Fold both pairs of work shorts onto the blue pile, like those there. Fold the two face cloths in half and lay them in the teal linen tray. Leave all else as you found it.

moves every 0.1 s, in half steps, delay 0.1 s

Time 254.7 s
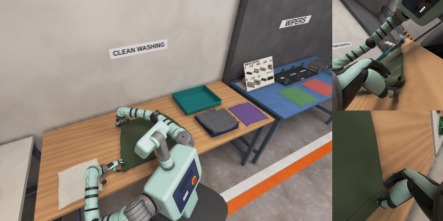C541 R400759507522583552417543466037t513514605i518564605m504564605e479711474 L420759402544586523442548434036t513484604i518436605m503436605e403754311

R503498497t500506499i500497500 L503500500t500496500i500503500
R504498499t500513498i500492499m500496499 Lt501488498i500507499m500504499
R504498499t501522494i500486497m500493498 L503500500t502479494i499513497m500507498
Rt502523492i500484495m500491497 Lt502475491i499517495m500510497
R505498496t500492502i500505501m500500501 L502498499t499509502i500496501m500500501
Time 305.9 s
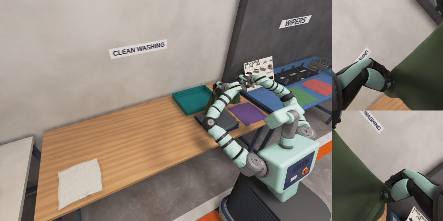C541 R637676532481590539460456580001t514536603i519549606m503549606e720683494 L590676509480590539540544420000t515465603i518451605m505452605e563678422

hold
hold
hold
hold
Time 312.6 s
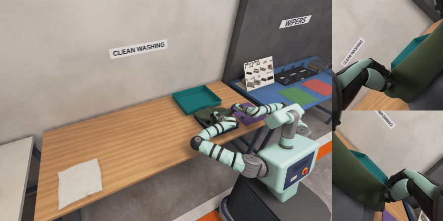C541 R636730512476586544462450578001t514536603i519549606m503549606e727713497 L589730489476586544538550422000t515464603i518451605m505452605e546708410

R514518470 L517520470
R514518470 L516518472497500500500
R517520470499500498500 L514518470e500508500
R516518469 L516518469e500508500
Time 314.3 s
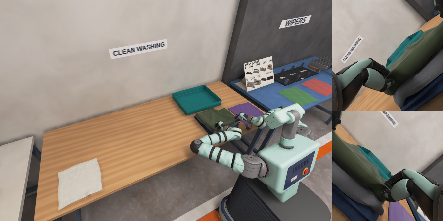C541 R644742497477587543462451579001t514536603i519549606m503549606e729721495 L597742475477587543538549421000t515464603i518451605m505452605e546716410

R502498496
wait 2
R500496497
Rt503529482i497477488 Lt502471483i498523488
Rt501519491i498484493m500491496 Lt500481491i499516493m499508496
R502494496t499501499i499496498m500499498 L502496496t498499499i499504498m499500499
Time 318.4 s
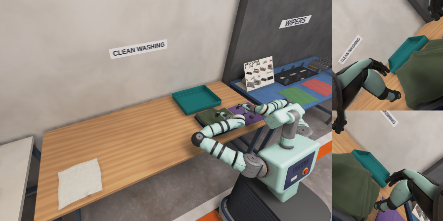C541 R644719497482593533459462583054t512506605i518573606m503573606e726703497 L597719475482593533541538417054t512494604i518427605m503428605e547698411

L500496497
hold
hold
hold
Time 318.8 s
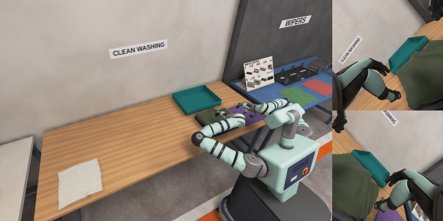C541 R644718497482593533459463583054t512506605i518573606m503573606e726702497 L597718475482593533541538417054t512494604i518427605m503427605e547698411

hold
R502498499
hold
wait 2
B500495497
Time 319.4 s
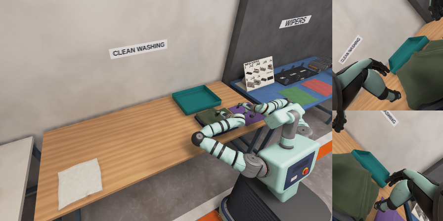C541 R644718497482593533459463583054t512506605i518573605m503573606e726702497 L597718475482593533541538417054t512494604i518427605m503427605e547698411

B500484492
B500471486
B500459480
B499450476
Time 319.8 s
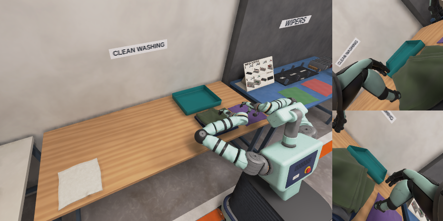C541 R655718502484593534462463584054t512506605i518573605m503573606e736702498 L608718481484593534538538416054t512494604i518427605m503427605e554698417

B499444472
B499440470
B499439470
B499441471
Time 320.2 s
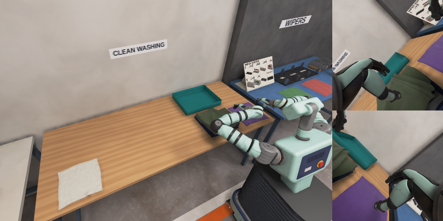C541 R691718514487593535469463588054t512506605i518573605m503573606e768702503 L642718497486593535530538412054t512494604i518427605m503427605e581698437

B499447474
B499456478
B500466483
B500478489
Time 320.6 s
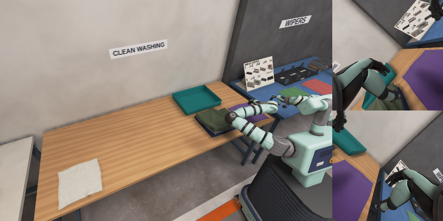C541 R723719522489593536476463590054t512506605i518573605m503573606e800702505 L673718508488593536524538410054t512494604i518427605m503427605e608698454

hold
hold
hold
hold
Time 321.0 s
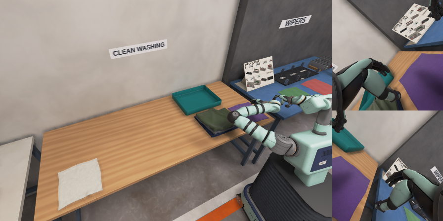C541 R727718522490593536477463590054t512506605i518573605m503573606e807702505 L676718510489593536523538410054t512494604i518427605m503427605e614698457

hold
hold
hold
hold
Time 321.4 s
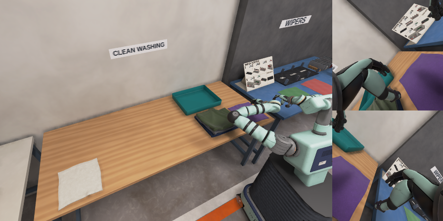C541 R728719523489593536477463590054t512506605i518573605m503573606e808702505 L677718510489593536523538410054t512494604i518427605m503427605e614698458

R483508530490496498500t500499500 L488508520490496498500i500499500m500499500
R471518563481490492500i500501500m500501500 L476520543481490492500t500501500m500498500
R467524576478488492500t500499500 L474524553477488491500i500499500
R467524576479490494500t500498500i500501500m500502500 L474524553478490492500t500502500i500499500
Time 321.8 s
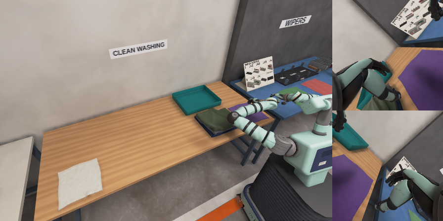C541 R722722533492597524471475592055t512505605i518574606m503574606e804708506 L673722518492597524530525408056t512495604i518427606m503426605e615701459

R471526568479490494500 L476528546481490492500i500499500
R473532558482490494500 L476532540481490492500
R480544548485492494500 L482542535484494493500
R485554538486494496500 L489554530486496493500
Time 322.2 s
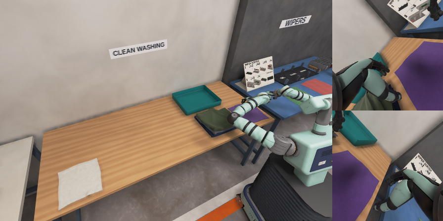C541 R716729546496599510464490593058t512504605i518574606m503575606e797712508 L668729526496599510536510407058t512496604i518426606m503426605e616704460

R489562530488496495500 L492564525488496495500
R492564522491498495500 L492562519489496496500
R498540510495498497500 L495538509
R500510500
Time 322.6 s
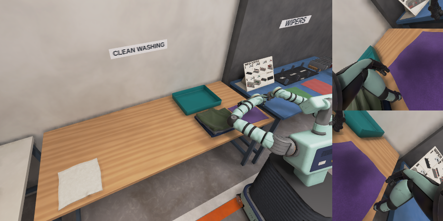C541 R714743552500600500461500592058t512504605i518574606m503575606e792719508 L666743531500600500539500408058t512496604i518426606m503426605e618712462

L502496496
hold
hold
hold
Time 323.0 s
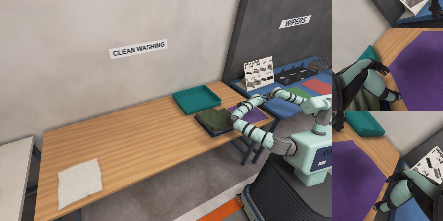C541 R714743552500600500461500592058t512504605i518574606m503575606e792719508 L666743531500600500539501408058t512496604i518426606m503426605e618713462

L502498499
R502496499 L502498499
hold
R502496499 L502496499
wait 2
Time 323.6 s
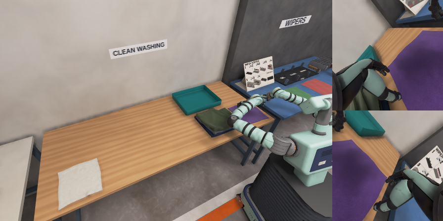C541 R714743552500600500461500592058t512504605i518574606m503575606e792719508 L666744532500600500539501408058t512496604i518426606m503426605e619713462

R499524496t500501500i500499500m501499500 L500524500499502498500t500499500i500501500m500501500
R498550494500502500500t501507500i499495500m501497499 L500550500t500498500e502544496
R496558495t500501500i499500500m500499500 L498558501t501495500i500503500m500502500
R497556497t501510500i500494500m500496500 L498554501t500499500i500501500m500501500
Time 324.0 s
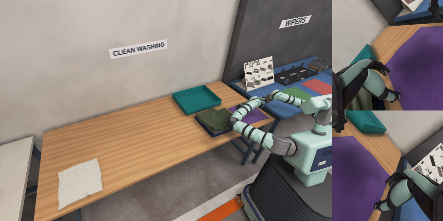C541 R714751551500600500462500592053t513507605i518571606m504573605e792723507 L666751532500600500538499408056t512495604i518426606m503426605e619717462

R499540496t500498500i500502500m499500500 L500540500501502502500
R499524496m500501500 L500524497
R500518497i500503500m500501500 L500518497
R502516499 L500516497
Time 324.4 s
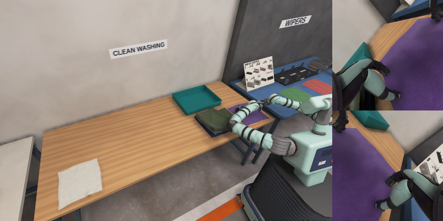C541 R713760551500600500462500592053t513507605i518572606m503573605e792728506 L666760532500600500537500407054t513494604i518428606m503427605e619723460

R502508499 L500510497
hold
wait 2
Lt500496500i500502500m500501500
R500500497t500511500i500493500m500496500 Lt501486499i500509500m500505500
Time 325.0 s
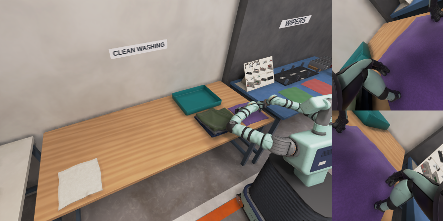C541 R713761551500600500462500592054t513506605i518573606m503573605e792730505 L666762532499600500537500407054t513494604i518427605m503427605e619725460

Rt501523497i500486499m500492499 Lt501476497i499515499m500508499
Rt502531493i500480497m500488498 Lt502476496i499516498m500510499
Ri500483497m500488498 Lt501486497
Rt501509497i500491498m500491499 Lt500499500i500503499m500502500
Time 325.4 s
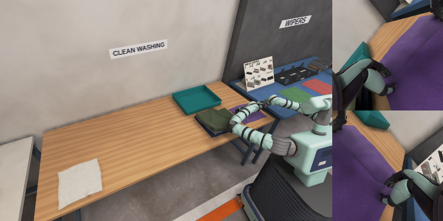C541 R713762551500600500462500592017t514530601i518557604m504563604e792730505 L666762532499600500537500407021t514472602i517441604m503436604e619725460

Rt499498502i500497500m500494501 Lt499512503i501494501m500497501
Rt499494503i500500501 Lt499519503i501490501m500495501
Rt499493503i500501501 Lt499518502i501490501m500494501
Rm500498501 Lt499515501i500492501m500495501
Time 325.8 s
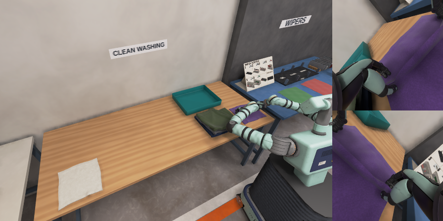C541 R713762551500600500462500592010t514531602i518553604m504555604e792730505 L666762532500600500537500407035t513482604i518436605m503434605e619725460

Rt499496502 Lt499511500i500494500m500496501
Li500496500
Rt500498501i500501501 Lt500499500i500501500m500501501
Rt500495500i500504501m500503500 Lt501488500i500506500m500503500
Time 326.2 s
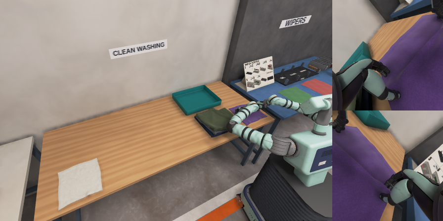C541 R713762551500600500462500592014t513527604i518553604m504554605e792730505 L666762532500600500537500407050t512493604i518430605m503431605e619725460

Rt500490501i500509501m500508501 Lt502477497i500513499m500506499
Rt500487501i500512501m500511501 Lt503468492i499519496m500510497
Rt500488500i500511500m500510500 Lt502476493i499516496m500510498
Rt500490500i500508500m500509500 Lt500492498i500508499
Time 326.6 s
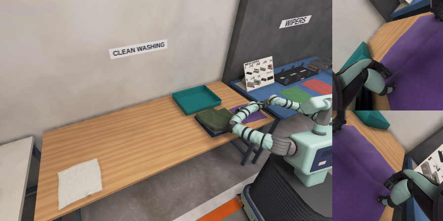C541 R713762551500600500462500592031t513518604i518562605m504562605e792730505 L666762532500600500537500407013t514468601i517445603m504439603e619725460

Rt500493500i500506500 Lt499503502i500501501m500504501
Rt500495500m500505500 Lt499506503i500499501m500501501
Rt500501500i500499500m500499500 Lt499506503m500501501
Rt500508500i500496500 Lt499507502i500497501m500499501
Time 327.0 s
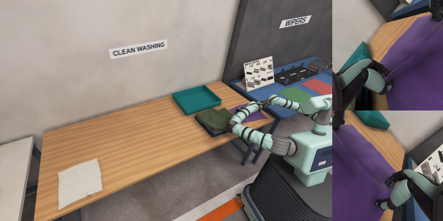C541 R713762551500600500462500592045t513510604i518568605m504568605e792730505 L666762532500600500537500407010t514468602i517447604m504444604e619725460

Rt501519498i500489499m500494500 Lt499511502i501492501m500495501
Rt502528493i499483496m500491498 Lt499514502i501490502m500493501
Rt502526492i499483496m500490498 Lt500513501i500491501m500493501
Rt501512496i500491498m500493499 Lt500511501i500492501m500494501
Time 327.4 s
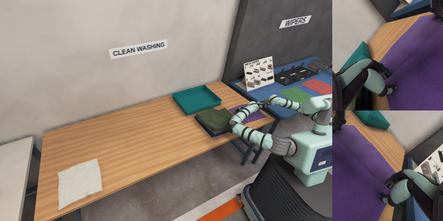C541 R713762551500600500462500592013t514532601i517554603m504561604e792730505 L666762532500600500537500407027t513480604i518440605m504439605e619725460

Rt500499502i500498501 Lt500508500
Rt499496502i500500501m500499501 Li500495500m500497500
Rt499495502 Lt500499500i501500500m500501500
Rt499494502i500503501m500501501 Lt501490500i500505500m500502500
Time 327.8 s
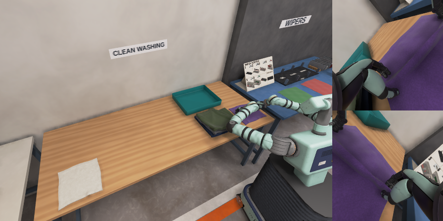C541 R713762551500600500462500592008t514533601i517552604m504556604e792730505 L666762532500600500537500407040t513488604i517436605m504435605e619725460

Rt499489502i500507501m500504501 Lt501479496i500512498m500506499
Rt499486502i501509501m500505501 Lt502471492i499518496m500509498
Rt500488502i501508501m500505501 Lt502478493m500509498
Rt500490501i501506501m500504501 Lt501493499i500506499m500505500
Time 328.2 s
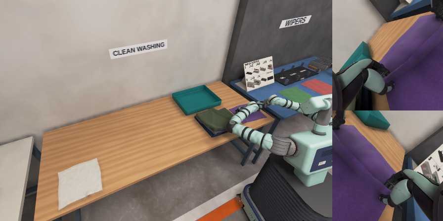C541 R713762551500600500462500592024t513522604i518558605m504559604e792730505 L666762532500600500537500407007t514465600i517449603m504443603e619725460

Rt500493501i500505501m500503501 Lt500501501i500502500
Lt500503502i500501501
R502500499t500501500i500499500m500499500 Lt500504502m500501501
Rt501510498i500495499m500498499 Lt499506502i500499501m500499501
Rt502521495i500488497m500494498 Lt499510502i501495501m500497501
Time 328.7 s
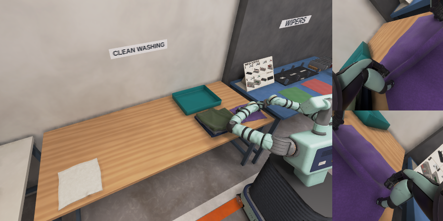C541 R713761551500600500462500592034t512515605i518562605m504562605e792730505 L666762532500600500537500407007t514467602i517449604m504445604e619725460

Rt503529490i499483495m500491497 Lt499512502i501492501m500495501
Rt502522492m500492498 Lt500510502i501492501
Rt500508498i500494499m500495500 Lt500508501i500493501m500496501
Rt500501501i500498500m500499501 Lt500507501i500494501
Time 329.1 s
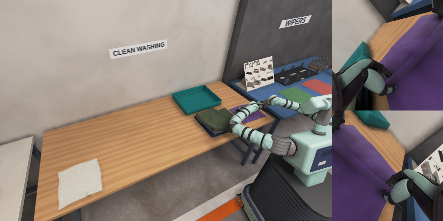C541 R714762551500600500462500592004t514536600i517550602m504554602e792730505 L666762532500600500537500407022t513477604i518444605m504442605e619725460

Rt499498502i500499501 Li500495500m499497500
Rt499498502m500500501 Lt500499500i500499500m500501500
Rt499496502i500500501m500501501 Lt500492499i500504500
Rt499492502i500504501m500503501 Lt501485496i500509498m500504499
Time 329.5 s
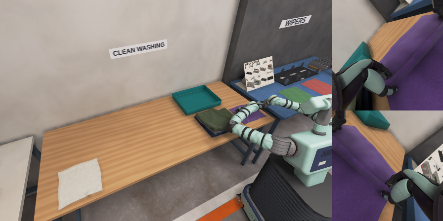C541 R714762551500600500462500592006t514533602i517551604m504553604e792730505 L666762532500600500537500407028t513481605i518441605m504440605e619725460

Rt499489502i500506501m500504501 Lt502478493i500514496m500507498
Rt499490501i500506501
Rt500492501i501505501m500503501 Lt501493498i500505499m500503500
Rt500498501i501501501m500500501 Lm500501500
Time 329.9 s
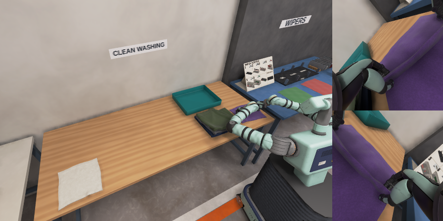C541 R713762551500600500462500592019t512524604i517555605m504556605e792730505 L666762532500600500537500407004t514465601i518450603m504447603e619725460

Rt501506499i500498499 Lt500495499i499504499m500501500
Rt501513497i500493498m500497499 Lt500497500i500503500
Rt502517495i499491497m500495498 Lt500500501i500501500m500500501
Rt501515495i500491497 Lt500499500i500503500m500501501
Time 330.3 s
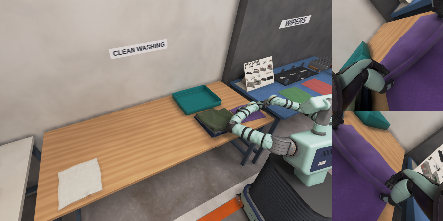C541 R713762551500600500462500592010t513530603i518551604m504555605e792730505 L666762532500600500537500407004t514466602i518450604m504447603e619725460

Rt502518492i499488496m500494498 Lt500496499i500505499m500502500
Rt502518491i499487495m500494498 Lt501493497i500507498m500503499
Rt502518491m500494498 Lt502484493i499512495m500506498
Rt503519490i500486494 Lt502480491i499514494m500507498
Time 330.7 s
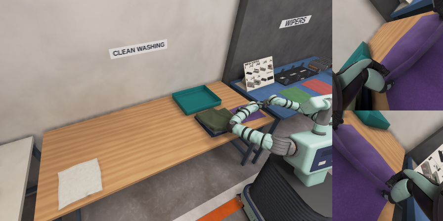C541 R713762551500600500462500592002t513535602i516549604m504550603e792730505 L666762532500600500537500407003t514466602i518451604m504449604e619725460

Rt503520490i500485494m500495498 Lt502480490i499515494m500506498
Rm500494498 Lt502480490m500506498
Lt502479489i499517493
Ri501484494 Lm500506497
Rt504520490i502484494 Lm500507497
